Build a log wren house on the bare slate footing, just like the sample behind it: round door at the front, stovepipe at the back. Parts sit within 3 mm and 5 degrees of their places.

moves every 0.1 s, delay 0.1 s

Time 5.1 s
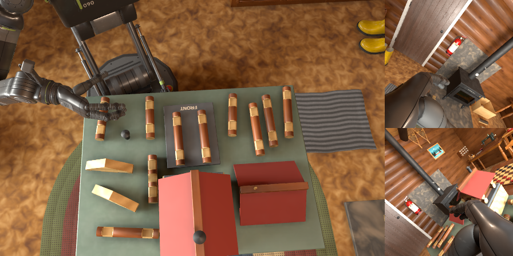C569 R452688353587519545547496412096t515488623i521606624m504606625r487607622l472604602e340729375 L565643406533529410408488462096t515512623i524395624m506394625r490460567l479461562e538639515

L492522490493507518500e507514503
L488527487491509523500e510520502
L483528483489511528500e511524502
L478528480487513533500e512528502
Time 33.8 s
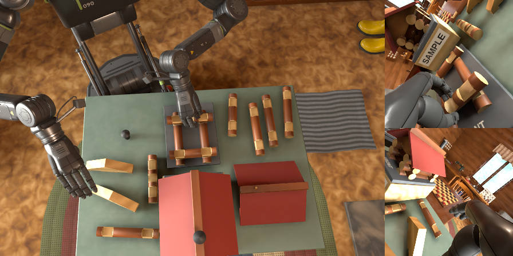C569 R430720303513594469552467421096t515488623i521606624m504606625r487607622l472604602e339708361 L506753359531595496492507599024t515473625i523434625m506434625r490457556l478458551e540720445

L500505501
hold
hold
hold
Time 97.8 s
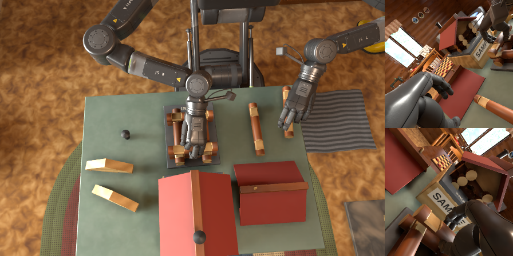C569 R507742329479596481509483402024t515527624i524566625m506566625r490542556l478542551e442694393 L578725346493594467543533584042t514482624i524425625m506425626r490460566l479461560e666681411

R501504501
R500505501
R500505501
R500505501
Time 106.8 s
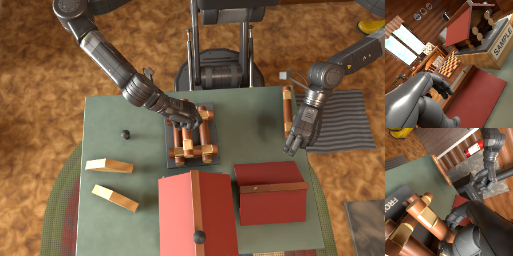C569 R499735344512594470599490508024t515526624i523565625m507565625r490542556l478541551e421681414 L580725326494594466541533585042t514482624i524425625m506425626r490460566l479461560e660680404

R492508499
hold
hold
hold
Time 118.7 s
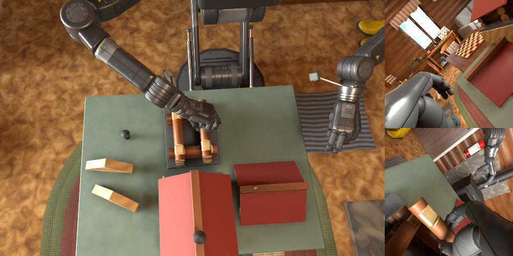C569 R516738345513594470599489508024t515527624i523566625m506566625r490543556l478542551e428681404 L610725328502594465521533592042t514482624i524425625m506425626r490460566l479461560e673679420

Rt500518495
hold
hold
R500499502500500501500
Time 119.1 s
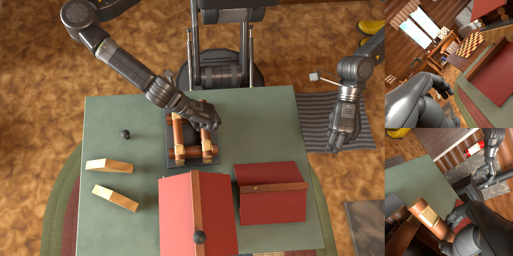C569 R516738345513594470599489508024t515527624i523566625m506566625r490543556l478542551e428681404 L610725328502594465521533592042t514482624i524425625m506425626r490460566l479461560e673679420

R500500502500499503500
R501500501499499504500
R501500500499499504500
R501500501499499504500
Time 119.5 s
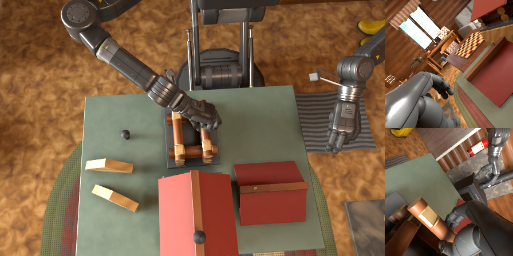C569 R516738345509595469599493509024t515527624i523566625m506566625r490543556l478542551e429680403 L610725328502594465521533592042t514482624i524425625m506425626r490460566l479461560e673679420

R501500502499499504500
R501501502499500504500
R501503501
R500504501500500501500
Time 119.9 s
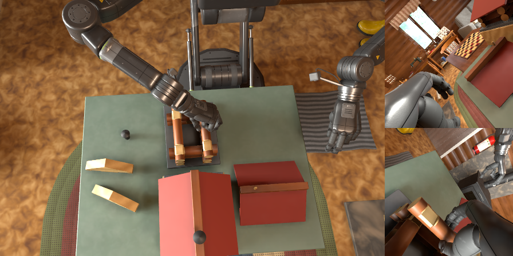C569 R516739346504595468599499510024t515527624i523566625m506566625r490543556l478542551e430679402 L610725328502594465521533592042t514482624i524425625m506425626r490460566l479461560e673679420

R500505501
R500505501
R500505501
R500505501
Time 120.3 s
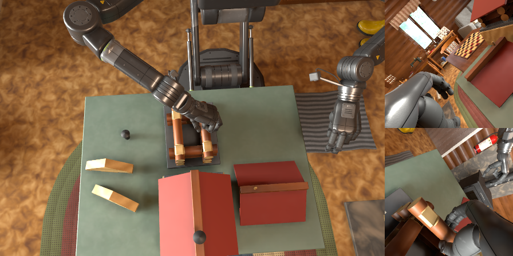C569 R517742346504595468599499510024t515527624i523566625m506566625r490543556l478542551e431680401 L610725328502594465521533592042t514482624i524425625m506425626r490460566l479461560e673679420

R500505501
R499504501
hold
hold
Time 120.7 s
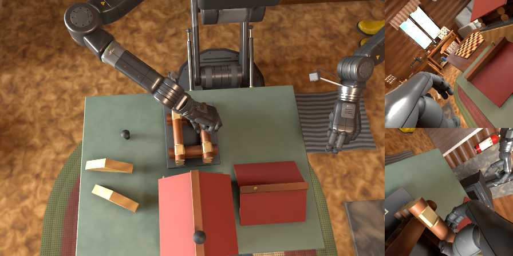C569 R517744346504595468599499510024t515527624i523566625m506566625r490543556l478542551e431681401 L610725328502594465521533592042t514482624i524425625m506425626r490460566l479461560e673679420

R500500501t501517495i500492498m500492497
Rt500508498i500496499m500496499
Rt500499500i500501500m500501500
Rt500499500
Rt500499500i499502500m500502500
Rt500498500i500502500m500502500
Rt500496500i500504500m500504500
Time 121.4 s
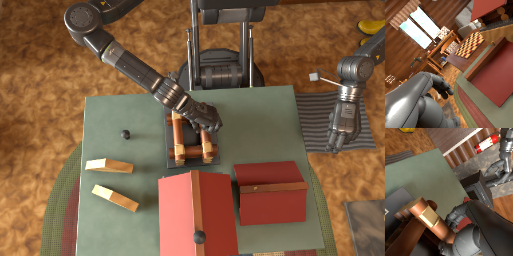C569 R517744346504595468599499510028t515524624i523568625m507568626r490543556l478542551e431681401 L610725328502594465521533592042t514482624i524425625m506425626r490460566l479461560e673679420

Rt500493500i500507500m500507500r500498504l500499504
Rt500495500i500506500l500499503
Rr500498507l501498506
Ri501501500r500500504l500500503
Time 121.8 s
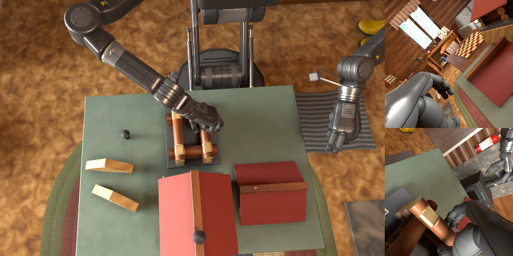C569 R517744346504595468599499510041t514518624i523575625m507574626r490541559l478541554e431681401 L610725328502594465521533592042t514482624i524425625m506425626r490460566l479461560e673679420

R500490502r500500502l500500503
R499478503r500500502l500500502
R493470502500504499500e493486508
R484469499500510498500r500500502
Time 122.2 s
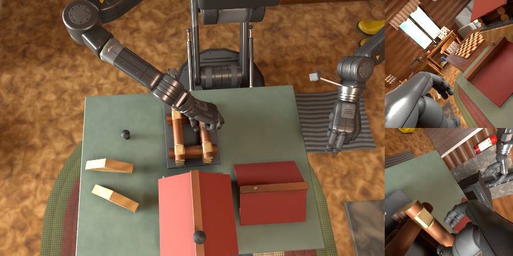C569 R516738346504595468600499510042t514518624i524575625m507575626r490541563l478540558e430680402 L610725328502594465521533592042t514482624i524425625m506425626r490460566l479461560e673679420

R476478496500515497500r500500502l500500501
R471491493500517496500
R469499491500519496500
R468501490500520496500r500499501l501499501
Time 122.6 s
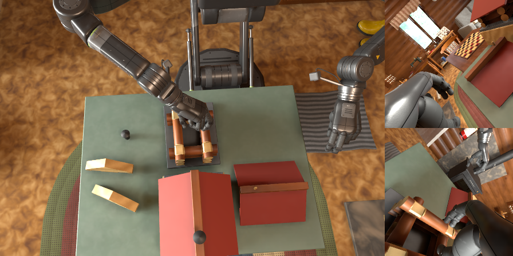C569 R506731344501595468599494487042t514518624i524575625m507575626r490541565l478540559e424676409 L610725328502594465521533592042t514482624i524425625m506425626r490460566l479461560e673679420

R469501490499519496500
R469502491499519496500
R469502491500520496500
R470501491500519496500
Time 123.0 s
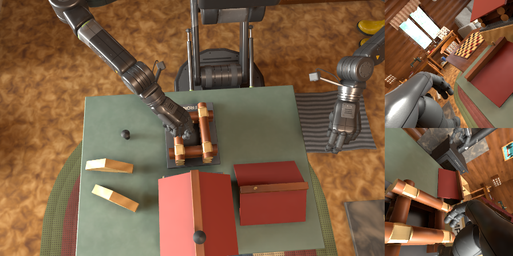C569 R492732339498595468591488460042t514518624i524575625m507575626r490540566l479539560e419677418 L610725328502594465521533592042t514482624i524425625m506425626r490460566l479461560e673679420

R469501490500519496500e493499514
R469502490499520496500e494499513
R469501490499520496500
R469501491500519496500
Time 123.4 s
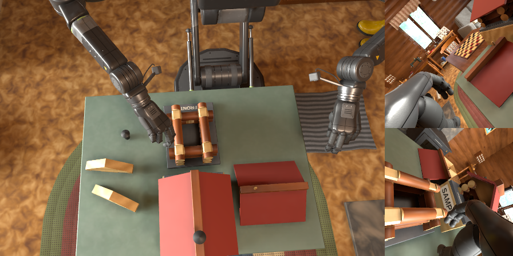C569 R479734335495595469575483436042t514518624i524575625m507575626r490540566l479539560e416677424 L610725328502594465521533592042t514482624i524425625m506425626r490460566l479461560e673680420

R469501491500519496500
R469502490500520497500
R470501490500520497500
R470501490500519496500
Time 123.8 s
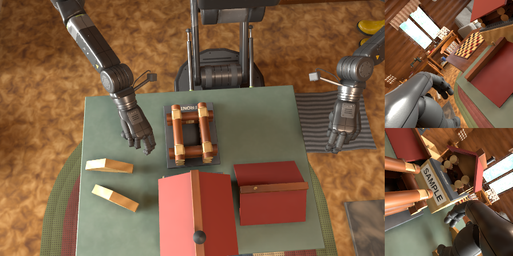C569 R466735331491595471552480417042t514518624i524575625m507575626r490540566l479539560e414679428 L610725328502594465521533592042t514482624i524425625m506425626r490460566l479461560e673680420

R469501490499519496500
R469501490499520496500
R470501491500520496500
R470501490500519496500
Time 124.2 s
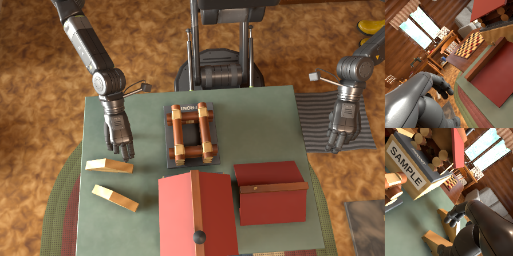C569 R452736326490596473525477406042t514518624i524575625m507575626r490540566l479539560e414680430 L609725328502594465521533592042t514482624i524425625m506425626r490460566l479461560e673680420

R471502490499519497500
R472503491499518497500
R479504493500514498500
R485506496500509498500e502499495
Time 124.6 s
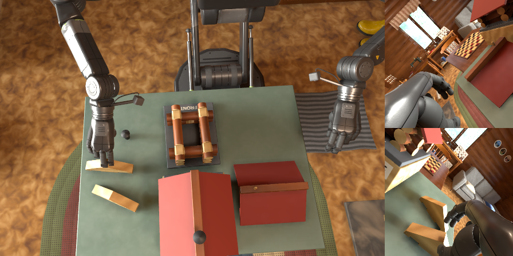C569 R440737322488596476498476403042t514518624i524575625m507575626r490540566l479539560e414681428 L609725328502594465521533592042t514482624i524425625m506425626r490460566l479461560e673680420

R493506499500505499500
hold
hold
hold
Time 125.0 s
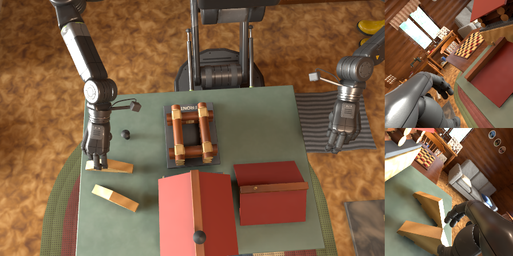C569 R437740321488597477492476403042t514518624i524575625m507575626r490540566l479539560e415681427 L609725328502594465521533592042t514482624i524425625m506425626r490460566l479461560e673679420

hold
hold
R501498501
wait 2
R500505499
R498512497
R498517496
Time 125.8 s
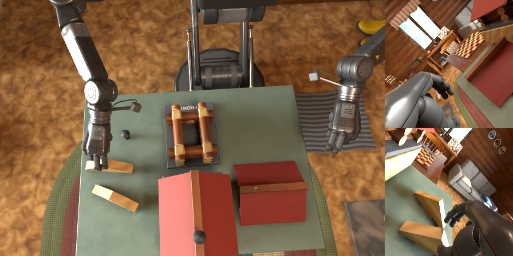C569 R437741321488597477492476403042t514518624i524575625m507575626r490540566l479539560e415681427 L610725328502594465521533592042t514482624i524425625m506425626r490460566l479461560e673679420

R498518497
R498515497
R499511498
hold
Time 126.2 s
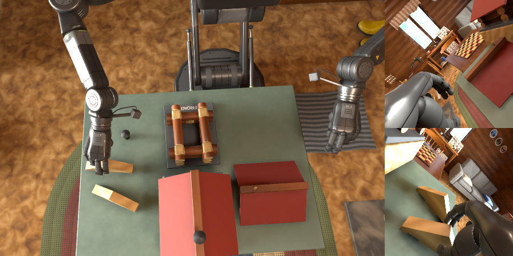C569 R436749319488597477492476403042t514518624i524575625m507575626r490540566l479539560e416683424 L609725328502594465521533592042t514482624i524425625m506425626r490460566l479461560e673679420

R500500501
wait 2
Rt501503500i500497500m500497500
Rt501505500i500495500m500494500
R501499501
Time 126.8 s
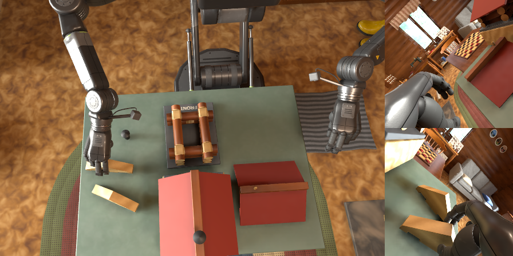C569 R436750319488597477492476403039t515519624i524574625m507574626r490540566l479539560e416684423 L610725328502594465521533592042t514482624i524425625m506425626r490460566l479461560e673679420

Rt500504500i500495500m500494500
Rt500504500i500495500m500494500
Rt500504500i500495500m500494500
Rt500504500i500495500m500499499
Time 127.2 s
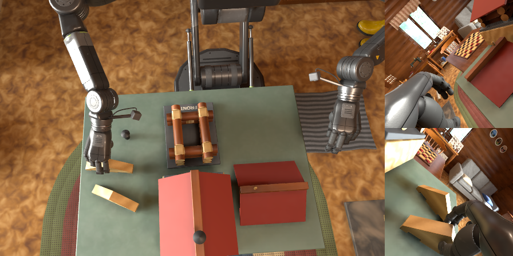C569 R436750319488597477492476403028t515524624i524567625m507567626r490540566l479539560e416684423 L610725328502594465521533592042t514482624i524425625m506425626r490460566l479461560e673679420

Rt500499500i500497500
Rt500508498i499497499m499495498r500500499l500500499
Rt501517496i499493498m499490497r500500497l500500497
R500497501t502523493i498491497m499488496l501500497
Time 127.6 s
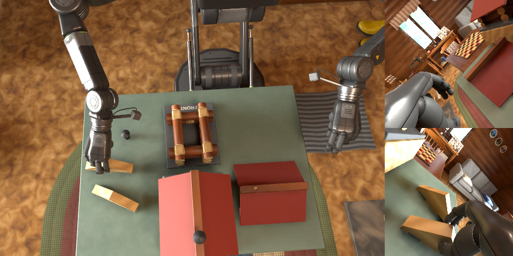C569 R436750319488597477492476403026t515524624i524565625m506566625r490540566l479539559e416684423 L610725328502594465521533592042t514482624i524425625m506425626r490460566l479461560e673679420

R501488502r500500497
R504477503t502522493i499490497m500489496r500500497l501501497
R516470504500499500500r500500497
R529469506500498501500t501521494r500500497
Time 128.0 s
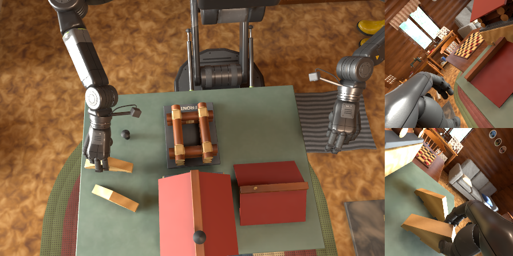C569 R437744319488597477492476403024t515526624i524565625m506565625r490540562l479539555e416682425 L609725328502594465521533592042t514482624i524425625m506425626r490460566l479461560e673679420

R539469506500497501500r500500497l500500498e502490494
R543471506500497500500
R545472506500497500500i498490497r500501497l500500498
R546474507500497500500
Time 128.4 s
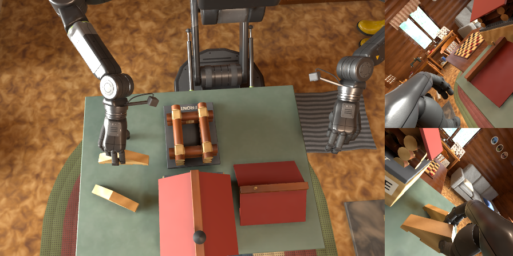C569 R453732321488596476496476403024t515526624i524565625m507565625r491540559l479540553e417679423 L610725328502594465521533592042t514482624i524425625m506425626r490460566l479461560e673680420

R548477508500497500500
R548480508500497500500r499501499l500501499
R550485508500496500500
R551490508500496500500e517494474
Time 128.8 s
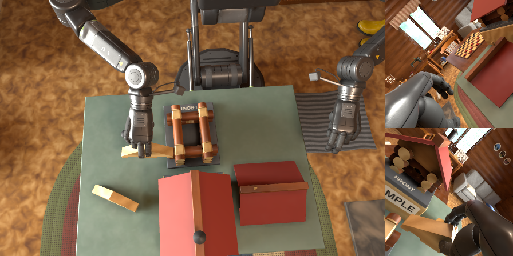C569 R473723324489596476500476403024t515526624i524565625m507565625r490541557l479540552e420677416 L610725328502594465521533592042t514482624i524425625m506425626r490460566l479461560e673680420

R551495508500497500500r500502499l500501499e520494472
R551498508500497500500e521497472
R548501508500496500500e523500473
R542504508500497500500e522501476
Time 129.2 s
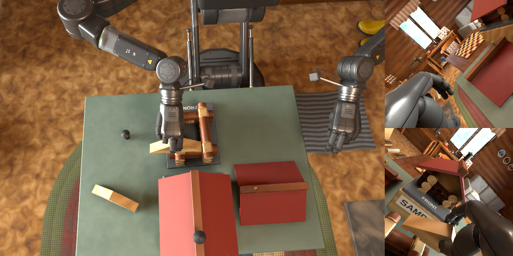C569 R495722327490596475505476403024t515526624i524565625m507565625r490543556l478542551e428676404 L610725328502594465521533592042t514482624i524425625m506425626r490460566l479461560e673679420

R530506506500498500500
R517509504
R507506502
hold
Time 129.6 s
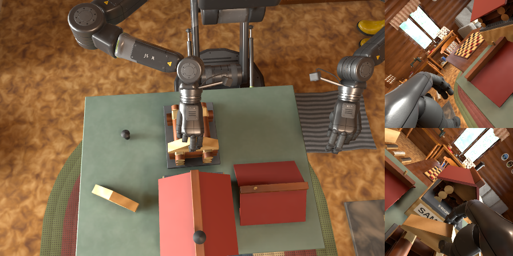C569 R507725329491596475508476403024t515526624i524565625m507565625r490543556l478542551e436677396 L610725328502594465521533592042t514482624i524425625m506425626r490460566l479461560e673680420

hold
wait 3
R498499500
hold
R499499501
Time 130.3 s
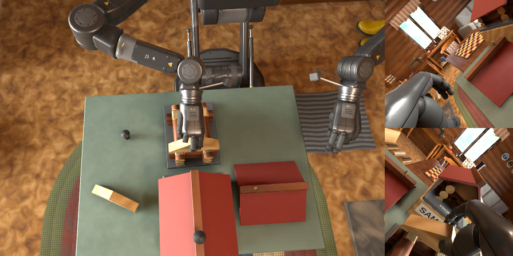C569 R507725329491596475508476403024t515526624i524565625m507565625r490543556l478542551e436677396 L610725328502594465521533592042t514482624i524425625m506425626r490460566l479461560e673680420

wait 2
R500499501
R500500500501500500500
R500500499503499501500
R500500499504499501500
